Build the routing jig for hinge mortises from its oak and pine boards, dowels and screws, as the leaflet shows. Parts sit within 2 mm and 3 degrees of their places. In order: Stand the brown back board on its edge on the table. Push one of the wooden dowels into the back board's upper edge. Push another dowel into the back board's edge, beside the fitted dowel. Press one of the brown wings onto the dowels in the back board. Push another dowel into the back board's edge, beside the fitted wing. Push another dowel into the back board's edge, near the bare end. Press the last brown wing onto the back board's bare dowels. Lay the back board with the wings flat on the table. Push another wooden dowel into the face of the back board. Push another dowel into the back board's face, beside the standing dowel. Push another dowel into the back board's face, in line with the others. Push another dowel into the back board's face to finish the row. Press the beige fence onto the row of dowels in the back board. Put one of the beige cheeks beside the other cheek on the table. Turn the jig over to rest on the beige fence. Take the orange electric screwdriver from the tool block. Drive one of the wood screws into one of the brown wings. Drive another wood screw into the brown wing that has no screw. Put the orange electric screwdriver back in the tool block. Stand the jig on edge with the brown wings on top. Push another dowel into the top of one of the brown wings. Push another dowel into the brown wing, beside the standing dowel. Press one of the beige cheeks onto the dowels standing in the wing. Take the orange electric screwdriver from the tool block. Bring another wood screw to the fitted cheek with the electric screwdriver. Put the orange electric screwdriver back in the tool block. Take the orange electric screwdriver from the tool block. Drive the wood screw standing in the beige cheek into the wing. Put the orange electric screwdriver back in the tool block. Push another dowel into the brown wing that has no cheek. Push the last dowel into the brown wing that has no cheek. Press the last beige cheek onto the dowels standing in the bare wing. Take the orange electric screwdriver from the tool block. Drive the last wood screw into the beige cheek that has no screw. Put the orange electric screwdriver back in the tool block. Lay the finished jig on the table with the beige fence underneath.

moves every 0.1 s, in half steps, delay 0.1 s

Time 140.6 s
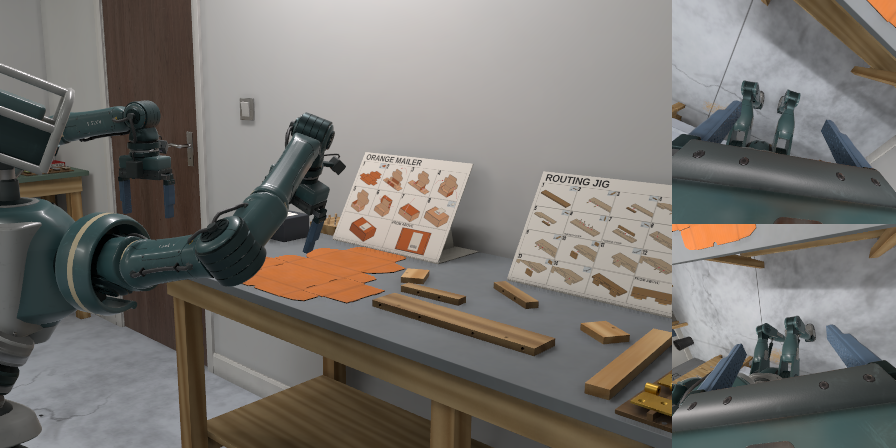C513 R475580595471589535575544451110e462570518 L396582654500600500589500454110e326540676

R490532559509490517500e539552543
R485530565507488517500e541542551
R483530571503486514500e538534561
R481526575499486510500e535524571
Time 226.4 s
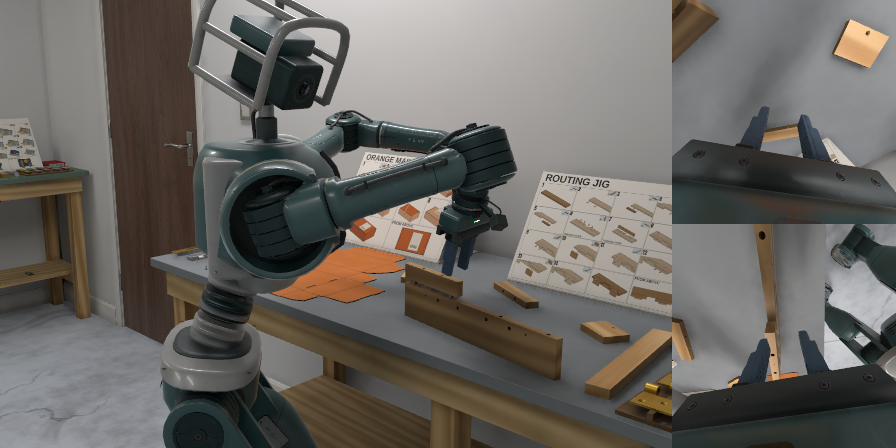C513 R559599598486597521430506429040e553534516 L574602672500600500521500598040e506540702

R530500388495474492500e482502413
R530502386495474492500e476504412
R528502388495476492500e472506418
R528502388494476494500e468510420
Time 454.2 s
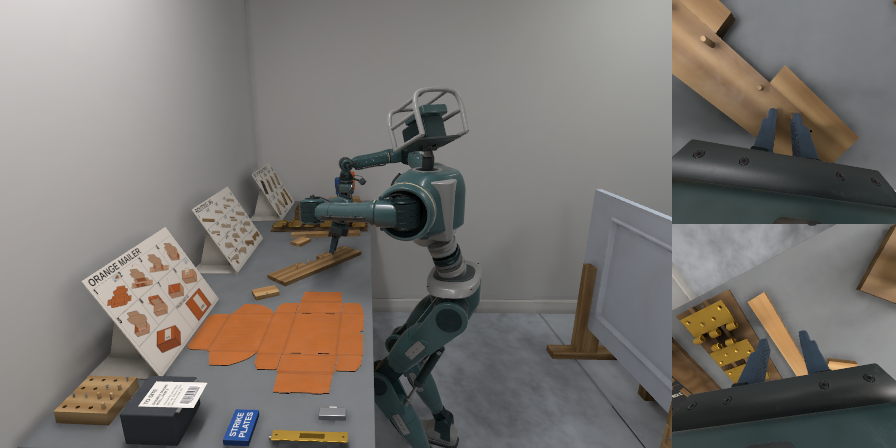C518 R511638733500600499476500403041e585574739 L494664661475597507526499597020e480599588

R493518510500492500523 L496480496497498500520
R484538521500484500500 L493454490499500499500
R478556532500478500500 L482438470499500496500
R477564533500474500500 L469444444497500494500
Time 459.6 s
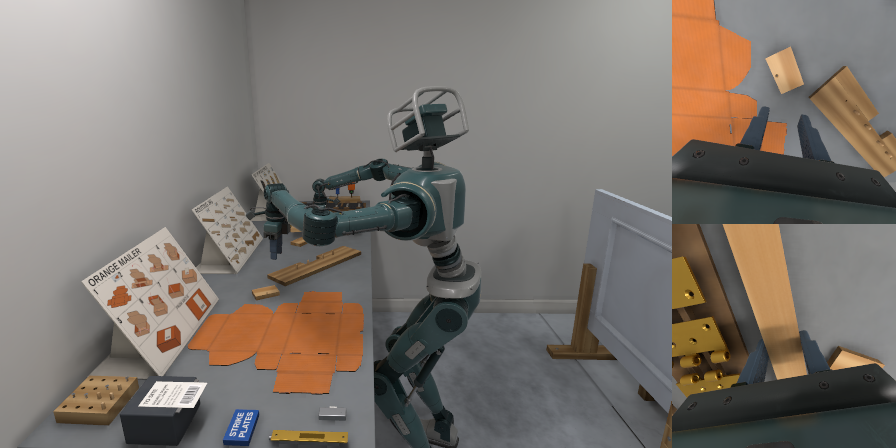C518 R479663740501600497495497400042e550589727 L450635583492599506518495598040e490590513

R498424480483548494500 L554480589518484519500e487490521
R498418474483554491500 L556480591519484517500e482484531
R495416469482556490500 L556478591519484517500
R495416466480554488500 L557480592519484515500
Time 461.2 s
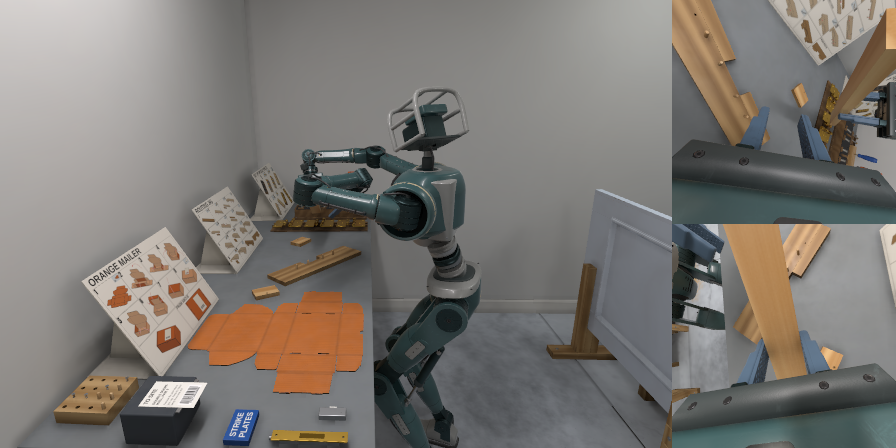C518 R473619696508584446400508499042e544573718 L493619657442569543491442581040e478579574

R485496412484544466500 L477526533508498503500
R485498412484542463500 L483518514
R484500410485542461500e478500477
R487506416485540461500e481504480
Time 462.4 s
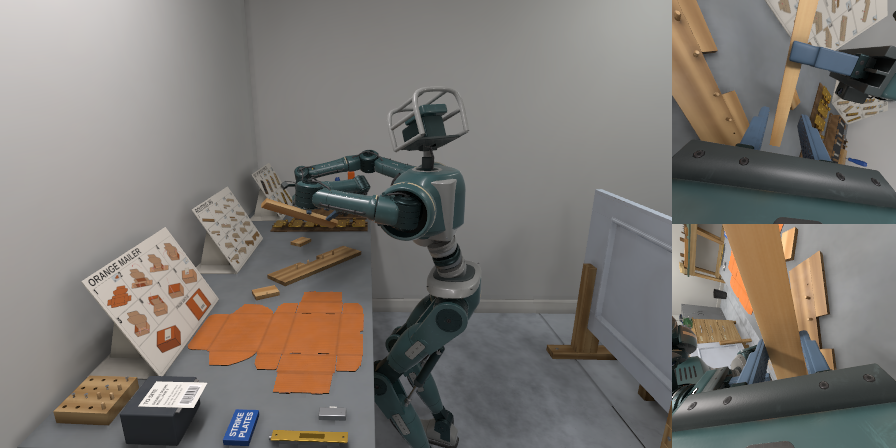C518 R468623659510564424438564546042e536577711 L489624665439564546490436576040e478583580

R500500500 L461472471501498501500
L443458455
L433452447
L422456450503498500500
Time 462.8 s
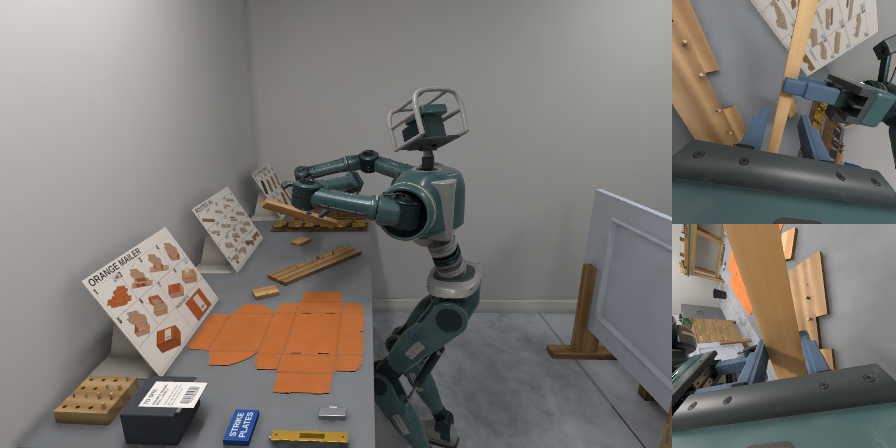C518 R468624659510564424438564546042e536577711 L480618658438563546490435576040e477581571

L418470460
L422502491
L436532520
L450542531
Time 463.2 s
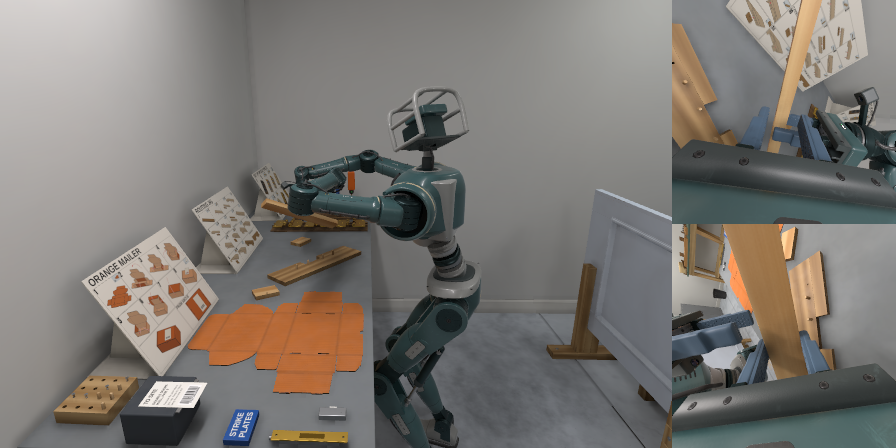C518 R468624659510565424438564546042e536577711 L464615653438563546489435575040e476581556

L464532526
L483520514
hold
hold
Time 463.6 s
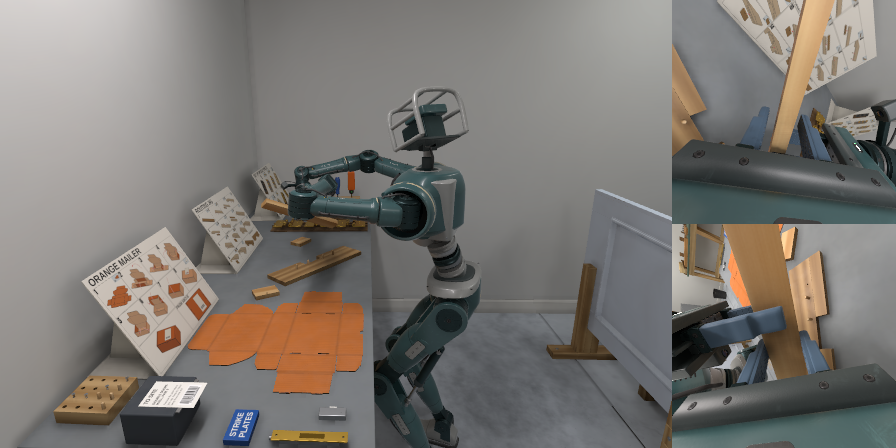C518 R468624659510565424438564546042e536577711 L458621657438563546489435575040e475585559

L500500500501500501460
hold
L500500500500500500500
hold
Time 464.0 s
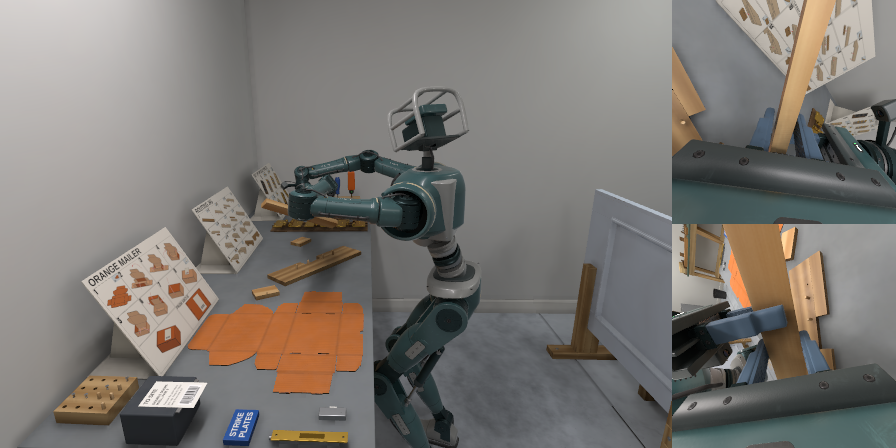C518 R468624659510565424438564546042e536577711 L458621657437562546490434575022e475586558

hold
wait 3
R500500500499500499522
hold
hold
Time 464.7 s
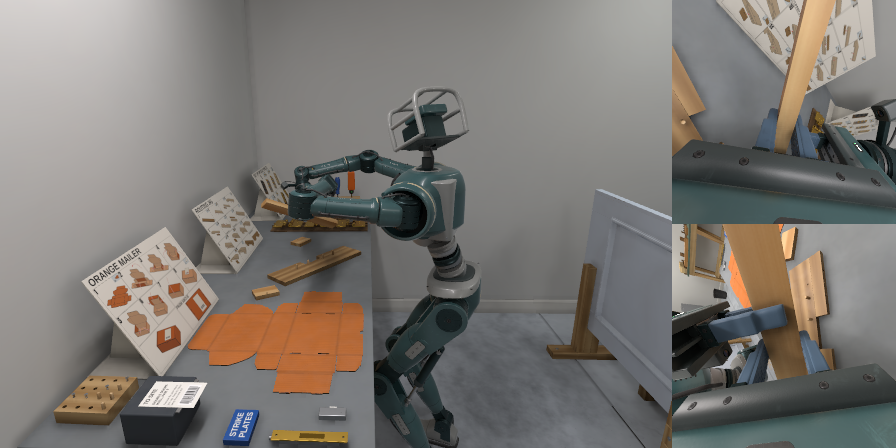C518 R468624659510564424438564546044e536577711 L458621657437563546490435575019e475585559

hold
hold
hold
R500492511
R496474531
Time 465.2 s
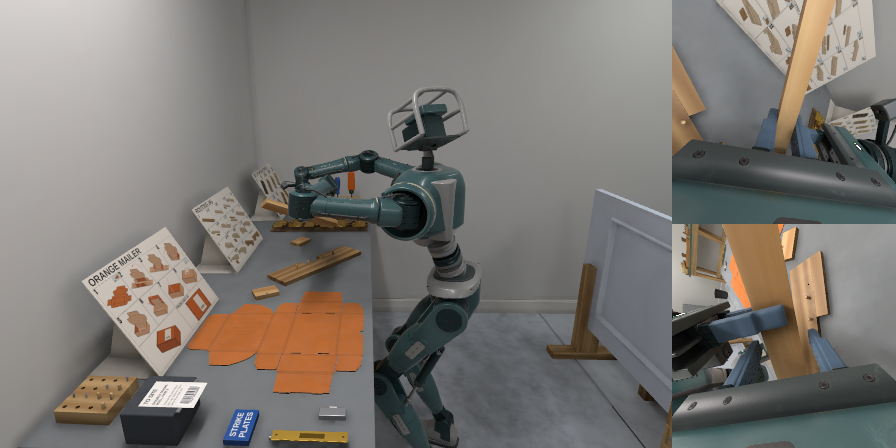C518 R468624659510564424439564546064e536577711 L458621657437563546490434575019e475585559

R494458549503500503500
R496454556507498504500
R504460565515496507476 L506506494497498494500
R519470575527492511500 L517522483495494483500
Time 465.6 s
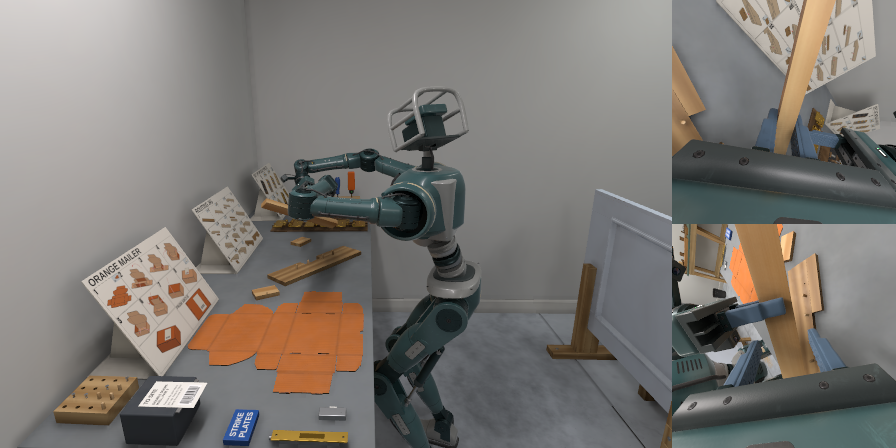C518 R467616668509566425437562547064e536575711 L458621657437563546490434575019e475585559

R542486585535488514500 L532538473491490470500
R563504587541488514500 L542552460487486460500
R576516588543486514500 L549564453483482453500
R578518585542484512500 L554568449479478451500
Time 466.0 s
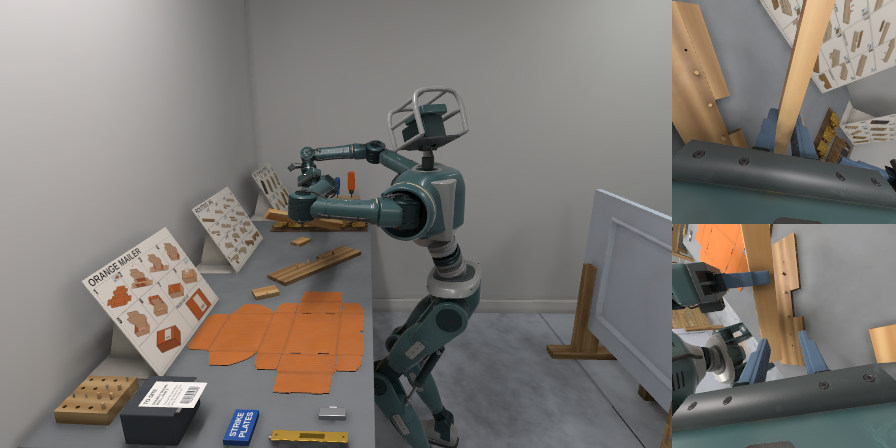C518 R474613685507582443429544555040e546566717 L464628652448577538472443577019e475587558

R578518585544484511500 L555570448477476450500
R580518587544484511500e584482542 L555572450474476450500e498522504
R576516583541484508500e580504543 L546572456473476454500
R569514578539484507500e570510536 L536570468474478458500
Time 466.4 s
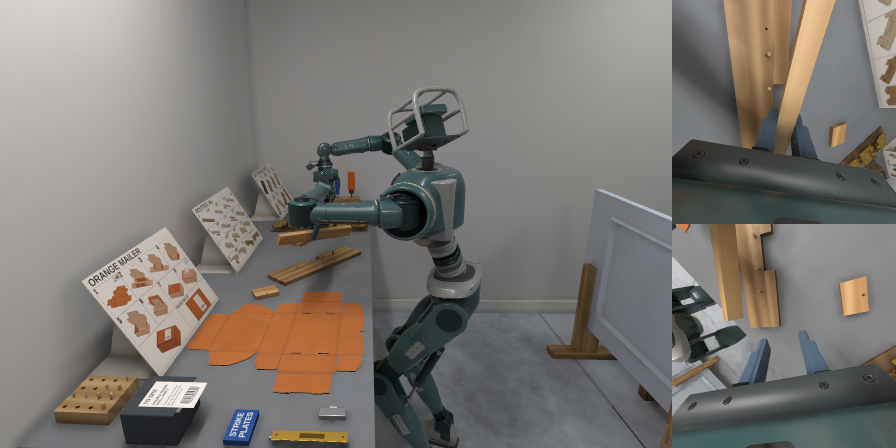C518 R491617703503596472419519556040e564559726 L475643641475595518443471577019e475592558

R559512565534486504500e561516530 L523562481478482468500
R547508549527490502500e546516522 L510548490486488480500
R530506535518494502500 L504534496492492488500
R512502516 L501514499
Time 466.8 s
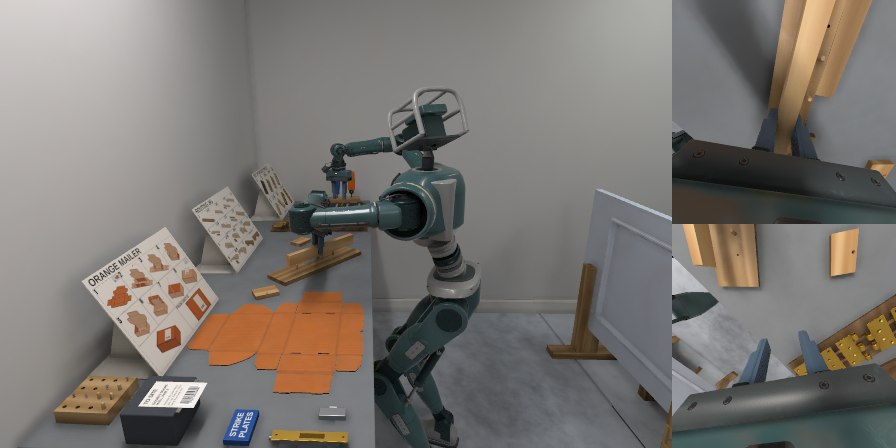C518 R504620717500600496414502550040e577562733 L481656636497600501430498571019e475598561

R503500503
hold
hold
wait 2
L499498499
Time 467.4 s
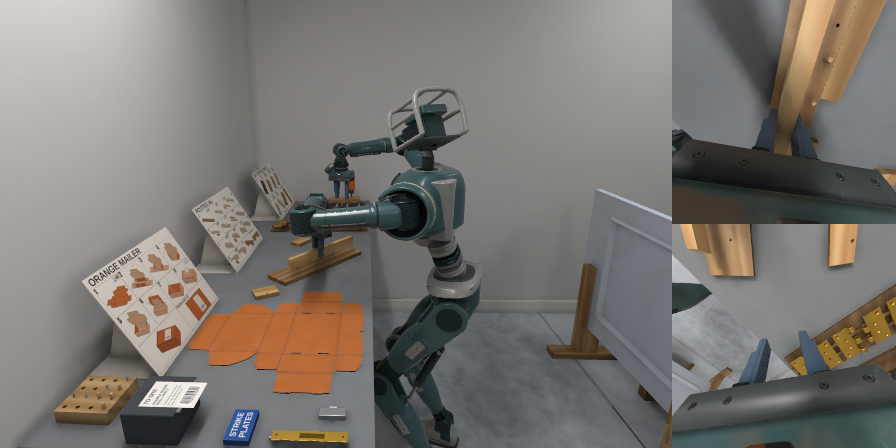C518 R505620719500600500413500549040e579563734 L481658636499600499428500570019e475599562

hold
hold
hold
L481496521
L464498537
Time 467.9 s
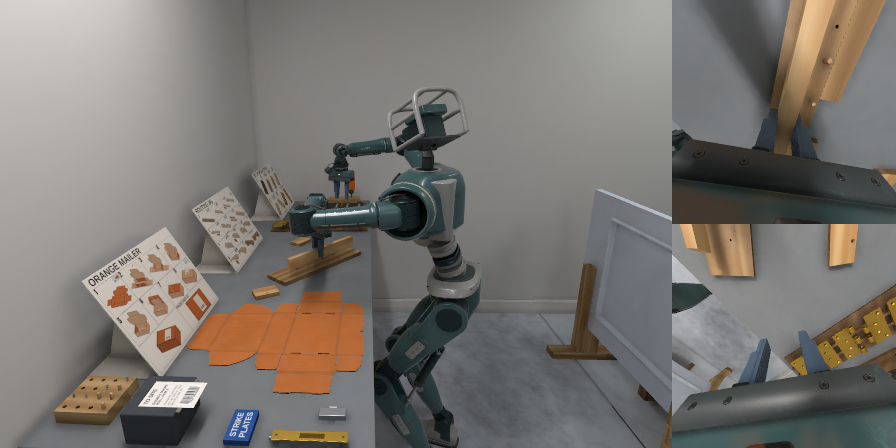C518 R505620719500600500413500549040e579563734 L481658636499600499428500570019e475599561

L464510537
L475522526
L488520514
L497510506
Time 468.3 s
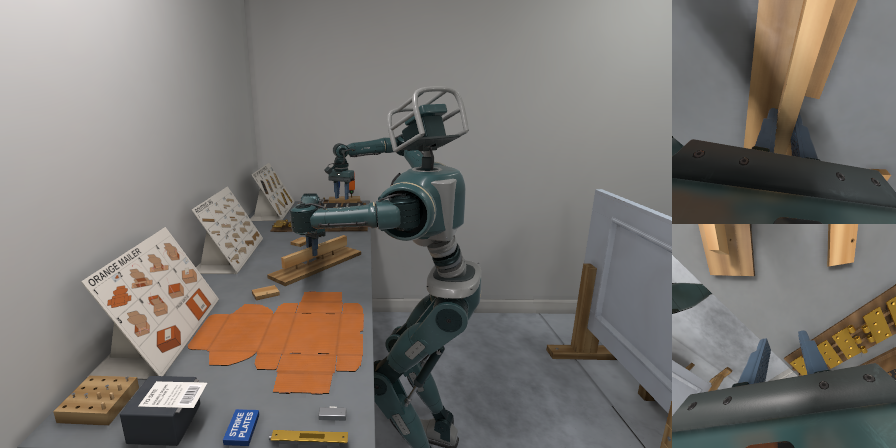C518 R505620719500600500413500549040e579563734 L474660643499600499428500570019e475600568

L500508500
L500508500
L500512500
L501514501
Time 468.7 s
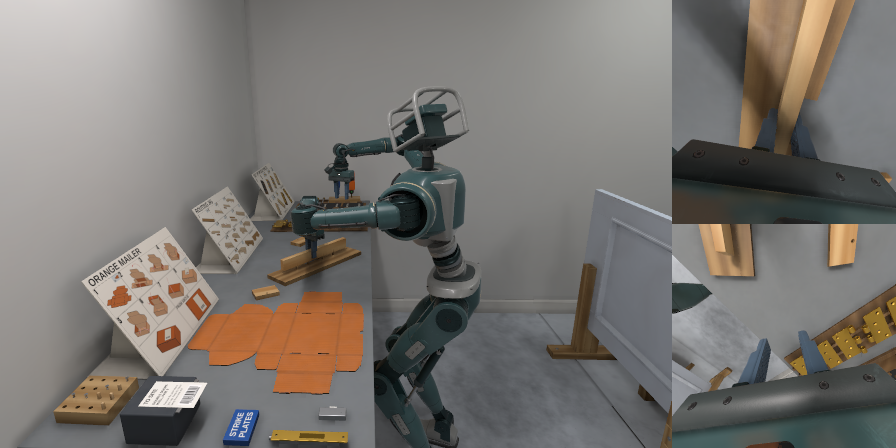C518 R505620719500600500413500549040e579563734 L473662643499600499428500570019e476601569

hold
L501514501
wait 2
L501514501500500500522
hold
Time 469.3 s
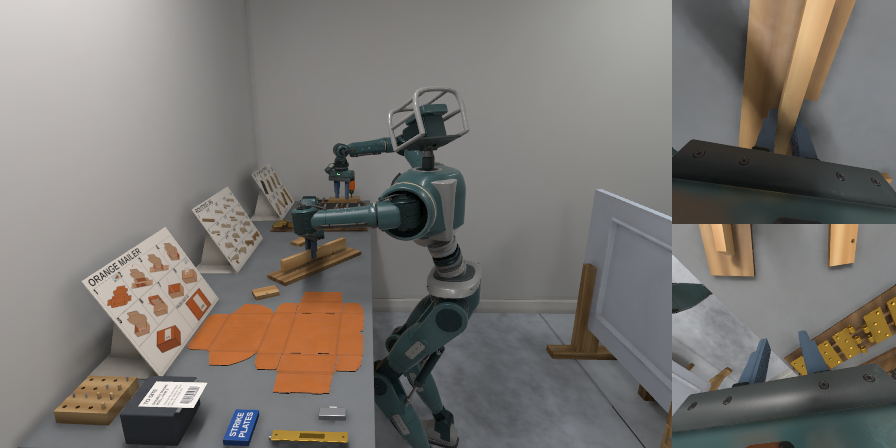C518 R505620719500600500413500549040e579563734 L473662643499600499428500570019e476601569

hold
hold
hold
hold
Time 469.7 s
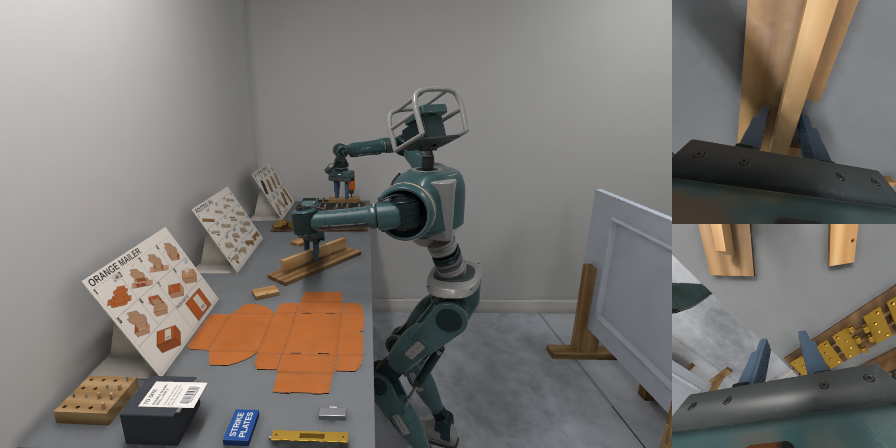C518 R505620719500600500413500549040e579563734 L473664643499600499428500570041e476602569

R497504489500496500460 L500486500
R491510467500492500500 L500464500
R483518442500488500500 L499450499501498501500
R477524423500482500500 L499456499500490500500
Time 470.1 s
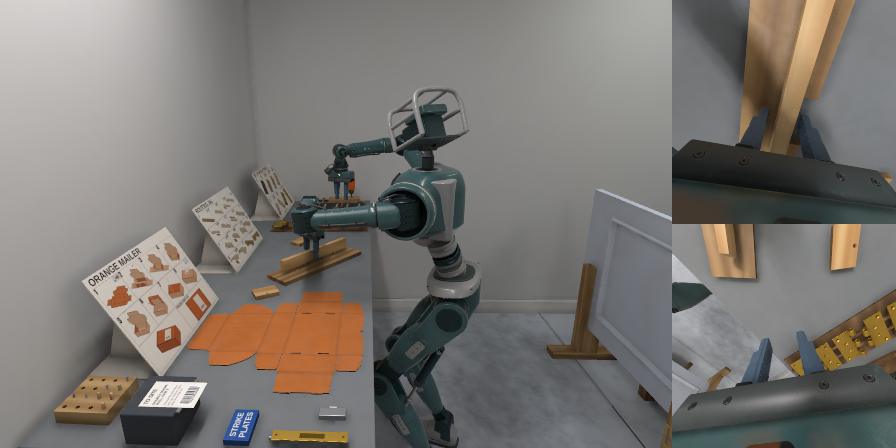C518 R504621716500600500412500547030e577562733 L473660643499600499428500570041e475601569

R475528410500480500500 L497464497500480500460
R474530406500478500500 L494470494500470500500
R473530405500478500500e439490467 L488470487501460499500
R473528405500478500500e437492463 L481474480501452499500
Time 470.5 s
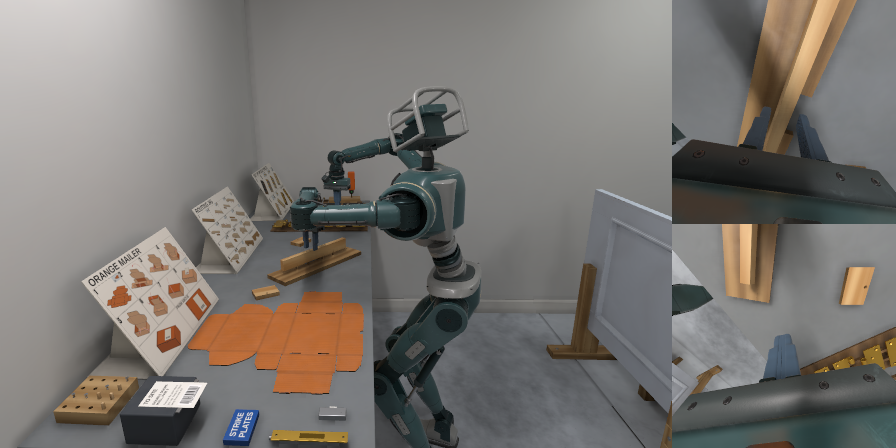C518 R500627698500600500406500534000e567561729 L473652643499600499420499560032e475597568

R473528405500478500500e437496460 L477476475501448499500
R473530405499478501500e436502456 L475478474500448500500
R473530407499480501500 L475484477500452500500
R473530407499480501500 L478494480500458500500
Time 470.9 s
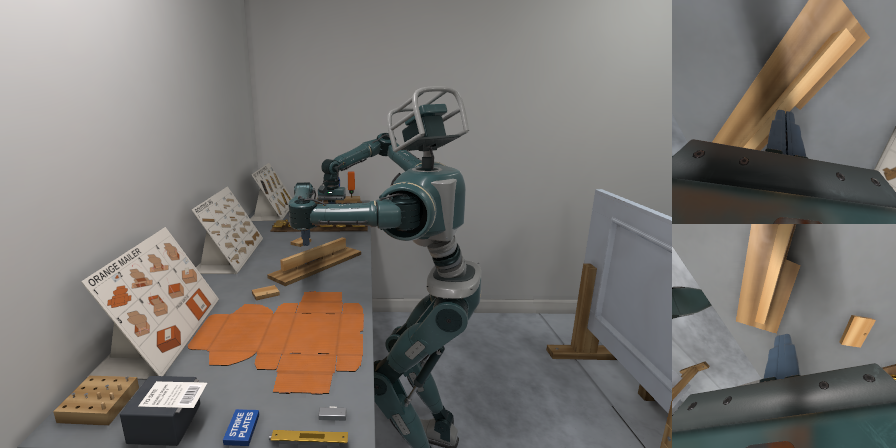C518 R495632681500600501402500521000e553560720 L469647639500600500405500532000e475594563

R475538416500480500500 L483506485500466500500
R482550434500482500500 L493518493500476500500
R488554459499484501500 L499518499500488500500
R495552483499488501500 L500510500500496500500
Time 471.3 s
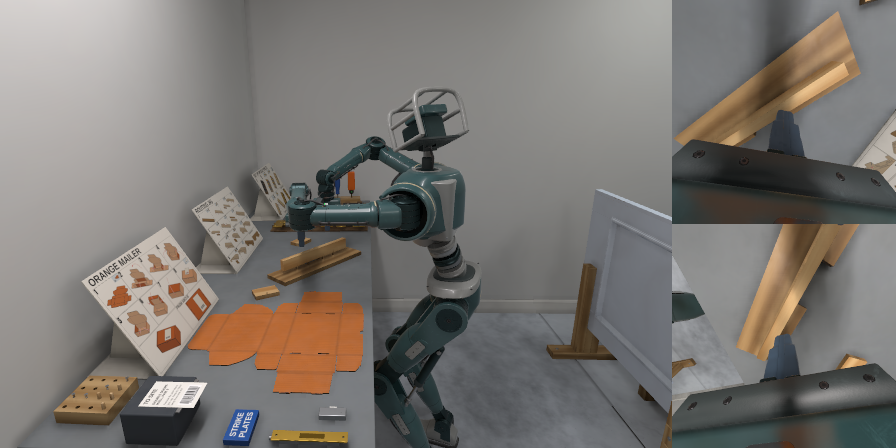C518 R490640662500600501400500506000e541564710 L465647635499600500400499503000e475595560

R497538494
R499516499500498500500
R500502500
hold
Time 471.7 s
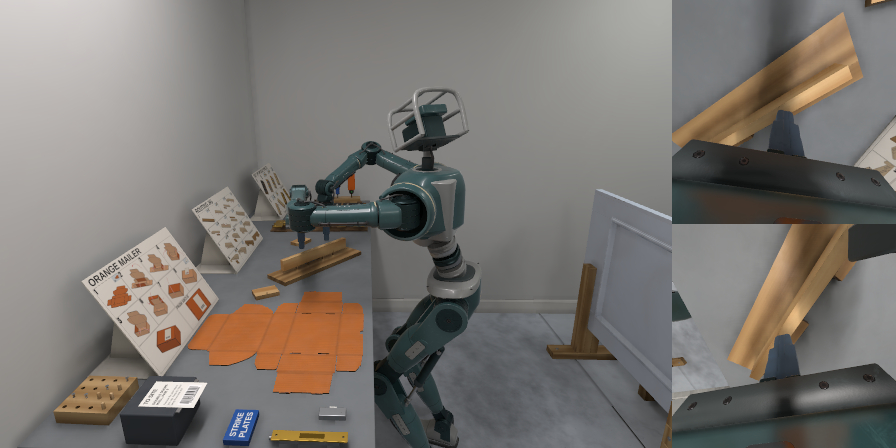C518 R488649658500600500400500499000e538568709 L465649635499600500400499500000e475596560

hold
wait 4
R501510501 L501512501
R503520503 L501524501
R501522501 L500526500
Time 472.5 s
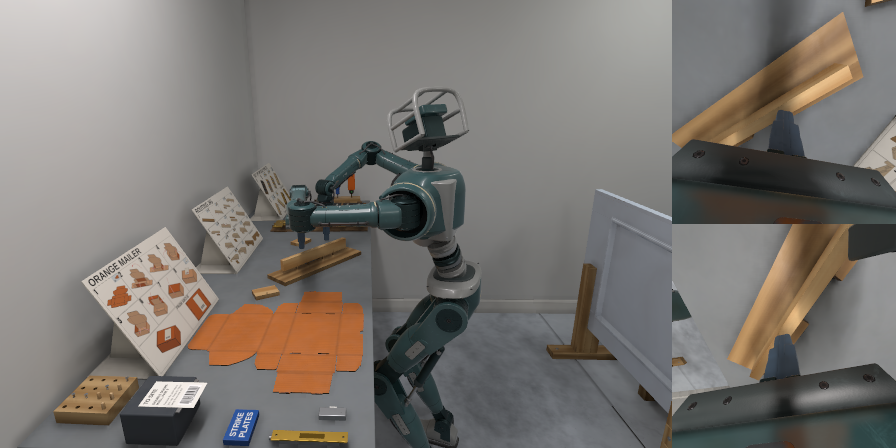C518 R489649659500600500400500499000e538568709 L465650635499600500400499500000e475596560

R500520500 L500520500
R501522499 L500520500
R501524499 L500526500
R500530500 L500532500
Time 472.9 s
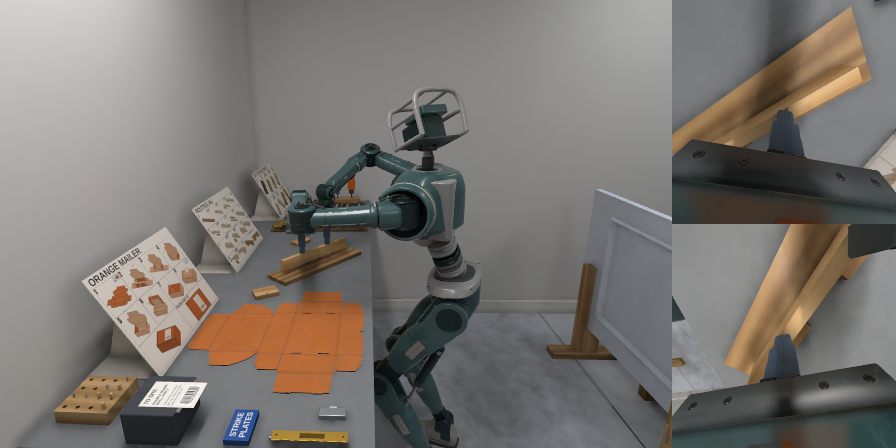C518 R489654659500600500400500499000e537570709 L465654635499600500400499500000e475598560

R500538500 L500542500
R500546500 L500550500
R500552500 L500556500
R500552500 L500556500
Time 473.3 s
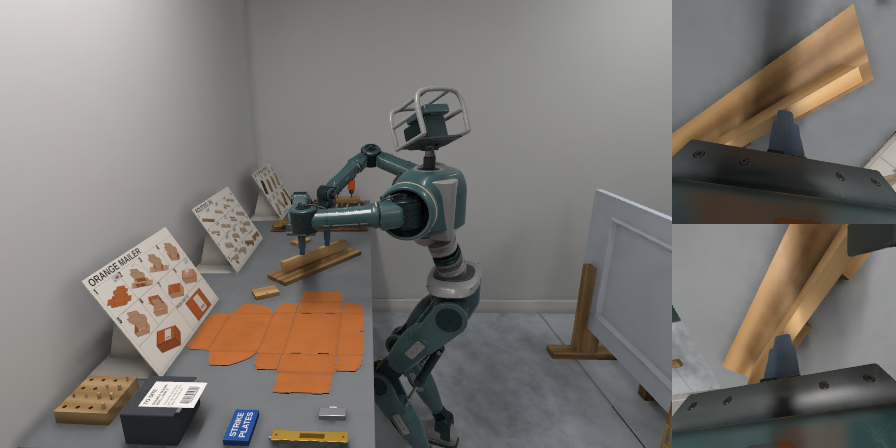C518 R489655659499600500400499499000e536571709 L465656635498600501400498500000e475599560

R491506503499500499500 L491506503499500499510
L491506503499500499505
hold
hold
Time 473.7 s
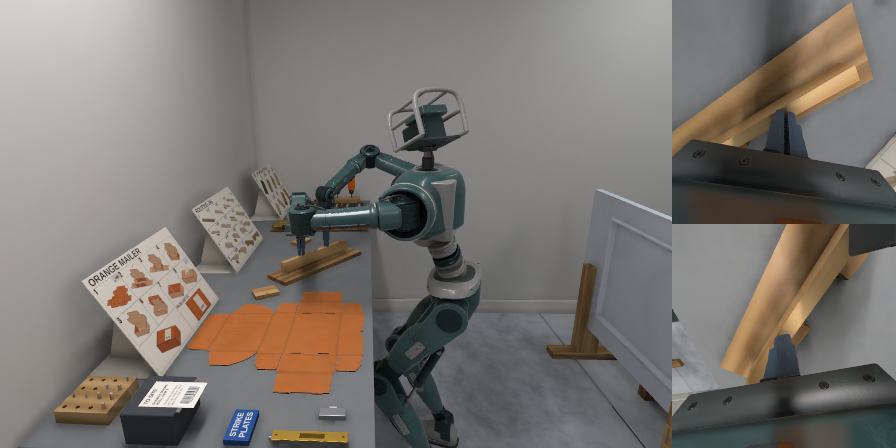C518 R488656659500600500400500499000e536571709 L464656635499600500400499500007e475599560

R500504500
L499504501
R500498500 L499498501
R500492500 L499492501
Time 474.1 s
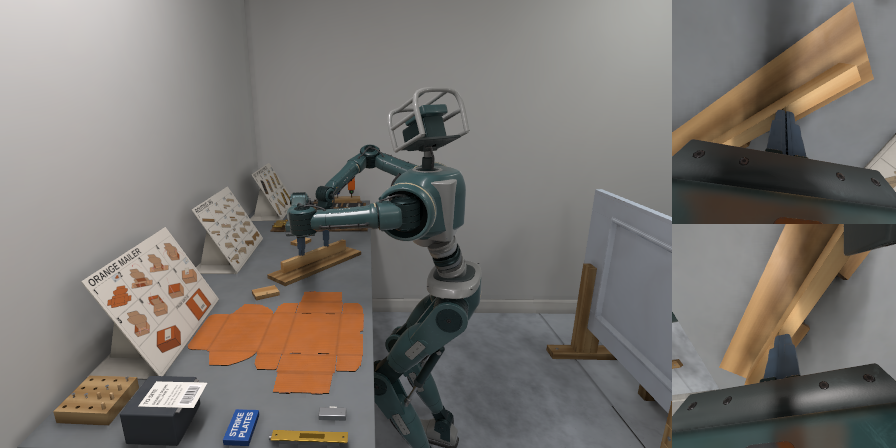C518 R488656659499600500400499499000e536571709 L464656635499600500400499500000e475599560

R500490500 L499490501
hold
R500498500
R500500500
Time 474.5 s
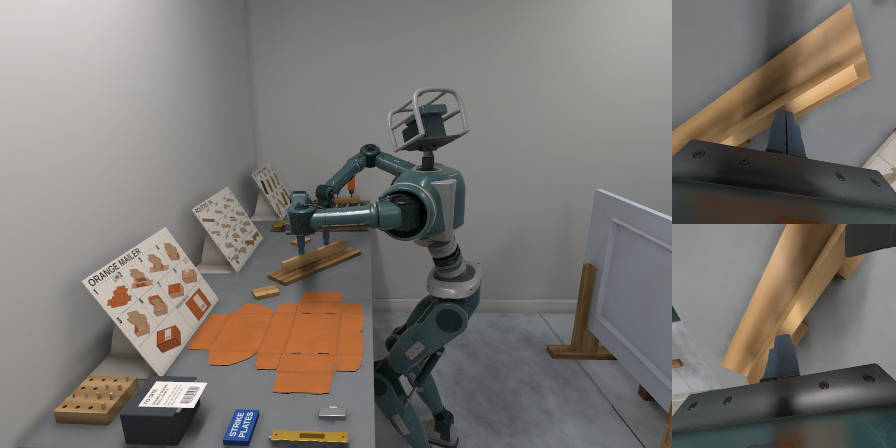C518 R488654659499600500400499499000e537571709 L464655635499600500400499500000e475599560

R504500504 L503500503
R554502551501500499500 L552502549501500499500
R612504603 L610504605
R580502570499500499500 L579502574499500499500
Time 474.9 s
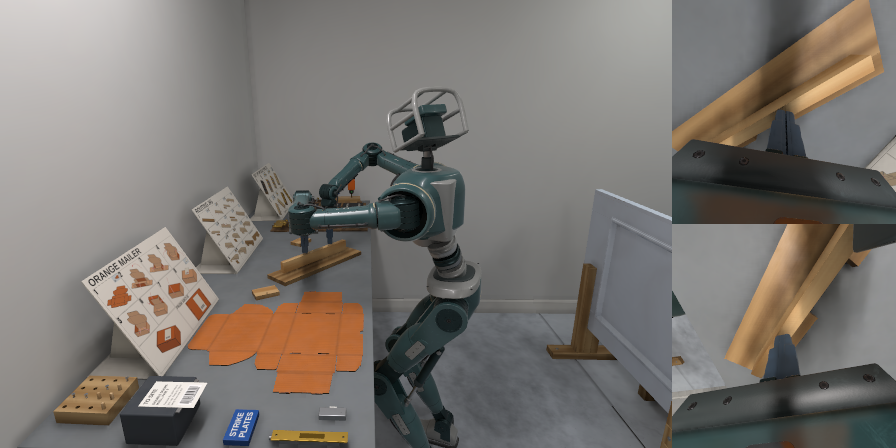C518 R495654666500600501400500499000e540570713 L471655642499600501400499500000e475599563

R495502486 L492500488
R431500427 L427502426
R419500417 L417502416
R424500423 L423500424
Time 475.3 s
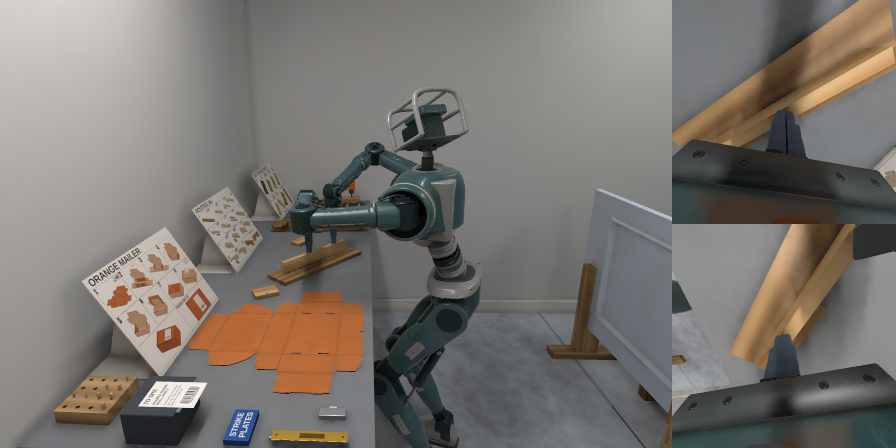C518 R493654663500600500400500499000e543570716 L469655639500600500400500500000e475599566

R426502425e436516418 L423500424
R421502420 L421500420
R424500423 L424500423
R450508448 L449510449
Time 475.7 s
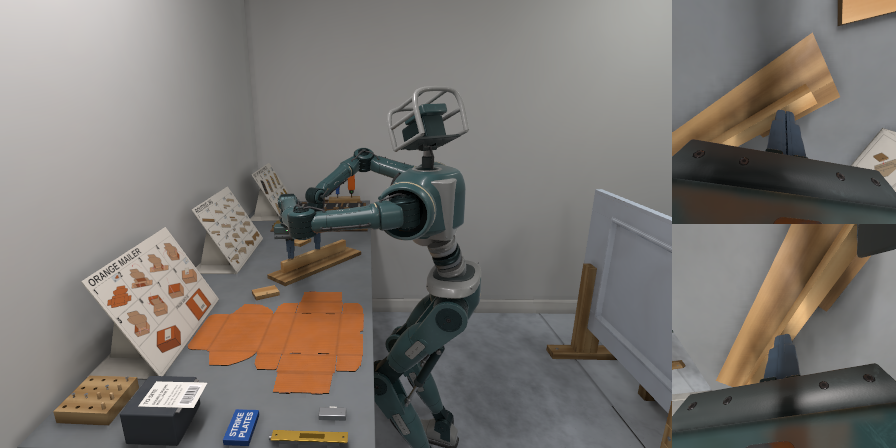C518 R478655647501600500400501499000e529573698 L453655623500600501400500500000e475599552

R478520480 L477522478
R496526498 L499530499
R498534504 L500540500
R498544504 L500554500
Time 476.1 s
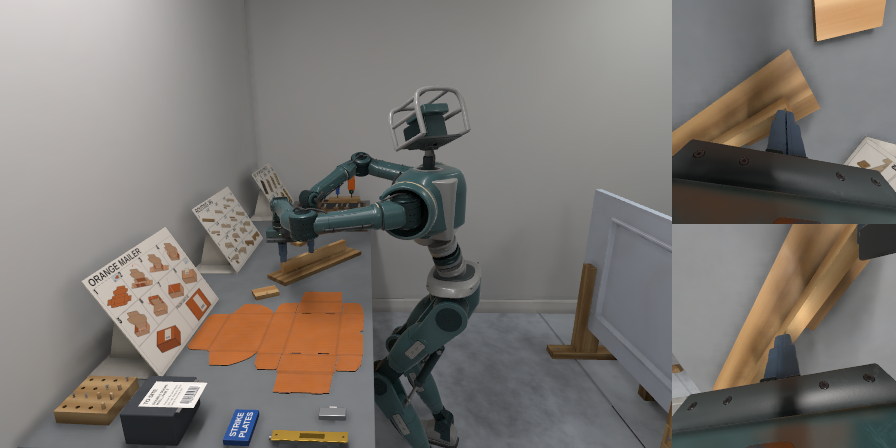C518 R473656642499600500400499499000e525577690 L449656618499600501400499500000e476599548

R498554504 L500564500
R500556503 L500564500
R491508503499500499510 L491508503499500499500
R491508503499500499505 L491508503
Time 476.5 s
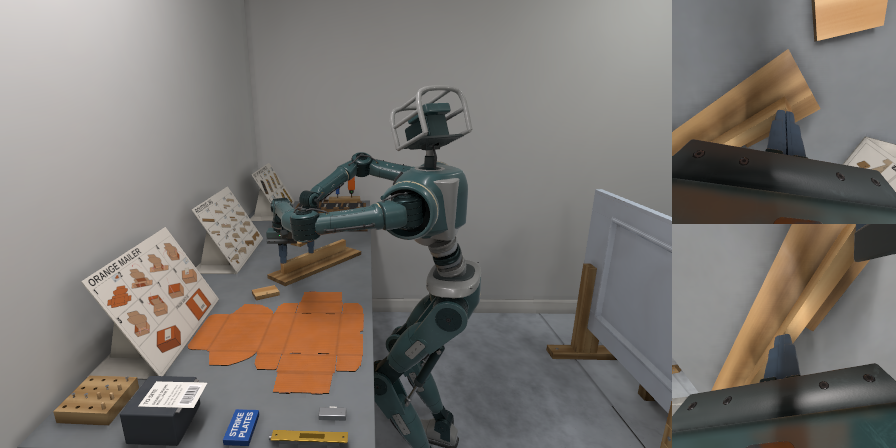C518 R473656642499600501400499499000e524578690 L449657618498600501400498500000e476600548

hold
L500508500501500501500
hold
hold
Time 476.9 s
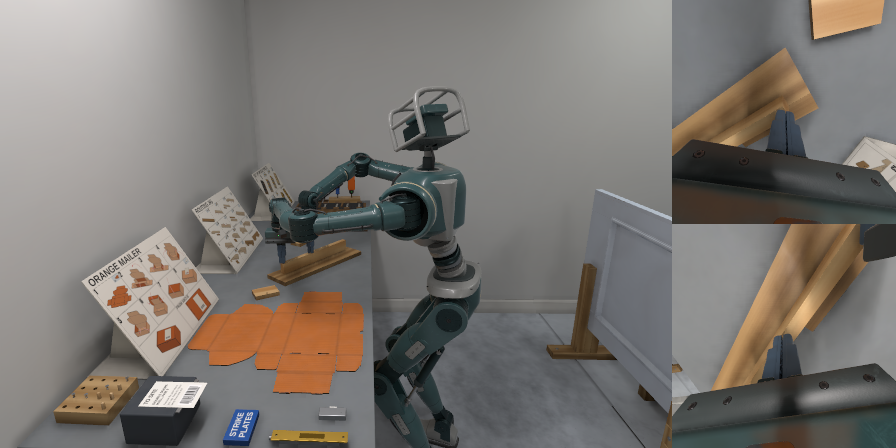C518 R473656642500600500400500499001e525577690 L447657618499600501400499500000e476600548

R494502503 L501504501
R494496503 L500496500
R496492501 L500494500
L501494501
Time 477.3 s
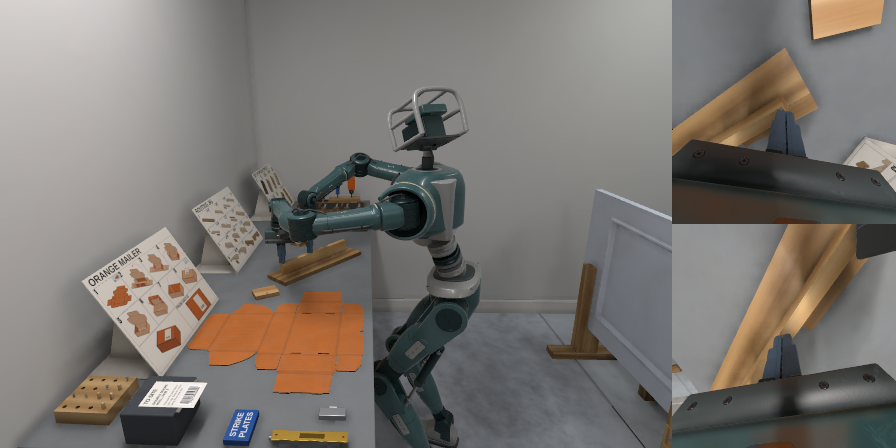C518 R472656642500600500400500499000e525577690 L447657618499600501400499500000e476600548

R501498501500500500500
hold
hold
R503500500 L504496499
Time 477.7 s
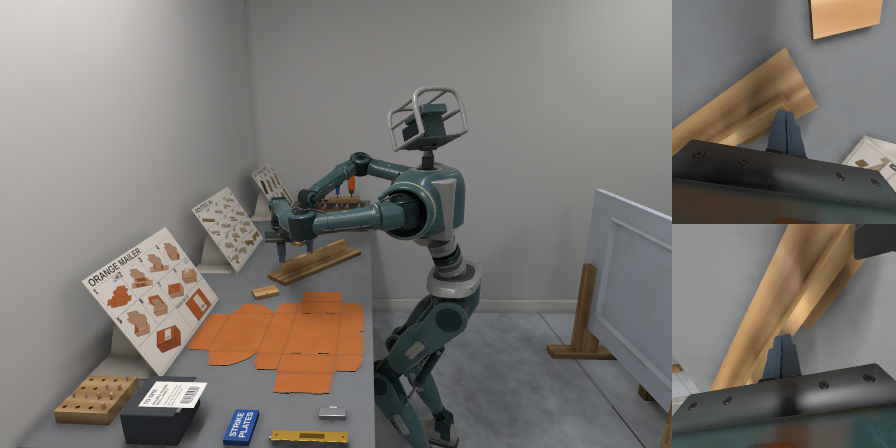C518 R472655642500600500400500499000e525577690 L447656618499600501400499500000e476599548

R504498502 L509492497
R523496522 L528492518
R551498551 L554498548
R570500574 L572500573
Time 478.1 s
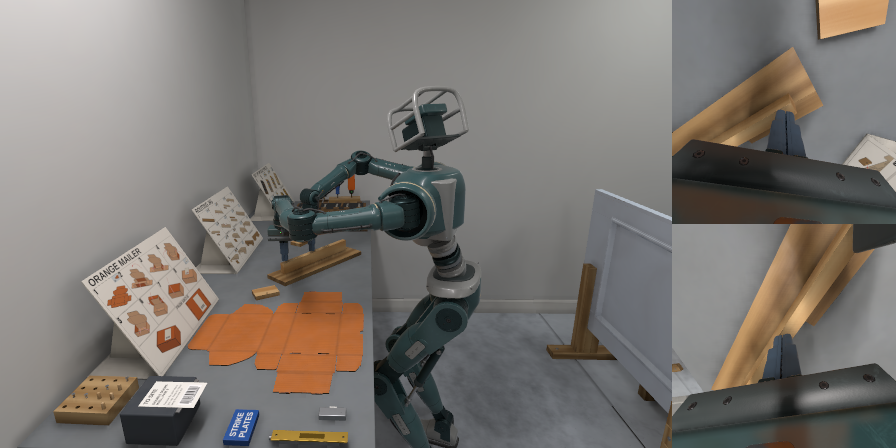C518 R474654643500600500400500499000e526575693 L450655619499600501400499500000e476599548

R577500578 L577500578
R577500576 L576500577
R577500576 L576502577
R577500578 L577502578
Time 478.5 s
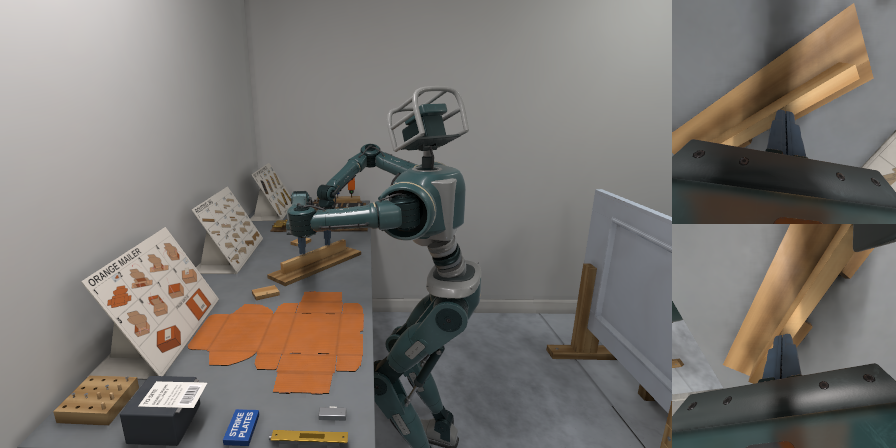C518 R491654661499600500400499499000e537570710 L467655637499600501400499500000e475599560

R576502577 L577502576
R558508558e555496547 L557506557
R526516528e521502519 L526516528
R504522504e497504500 L504524504
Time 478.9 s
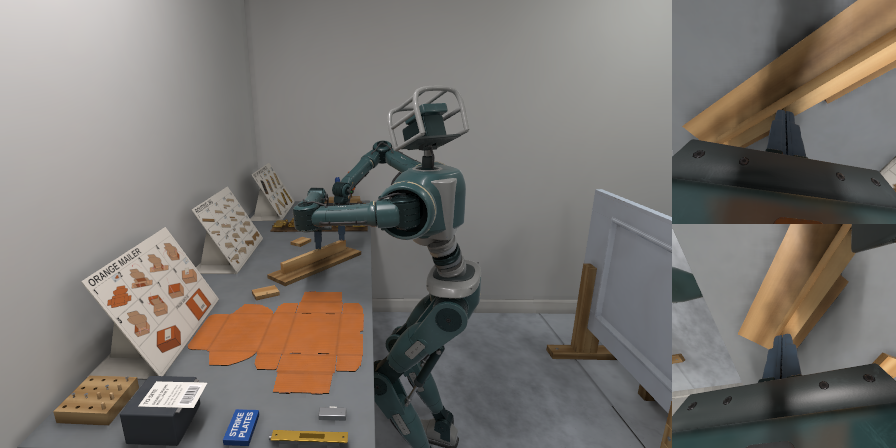C518 R505655675499600500400499499000e552569724 L481656651499600501400499500000e476600575

R499526499 L499528499
R499534499 L499536499
R497542497 L497546497
R497544497 L497550497
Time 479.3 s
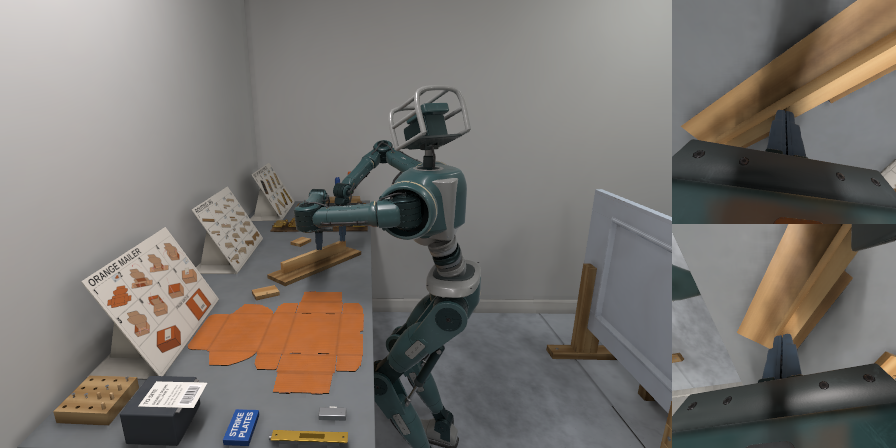C518 R505656675498600501400498499000e552569724 L481657651498600502400498500000e477601575

hold
R497534497 L497540497
R497522497 L497526497
R497516497 L497520497
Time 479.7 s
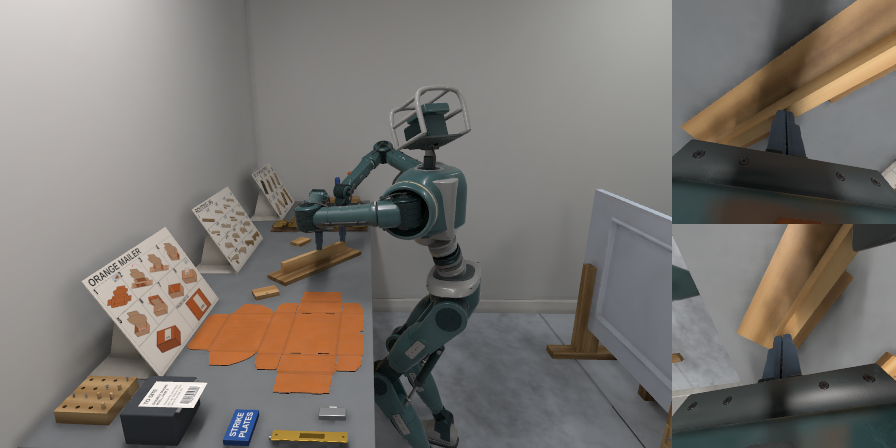C518 R505657675499600500400499499000e552569724 L481657651498600502400498500000e477601576

hold
L497518497
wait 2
R497508497 L497510497
R497494497 L497498497
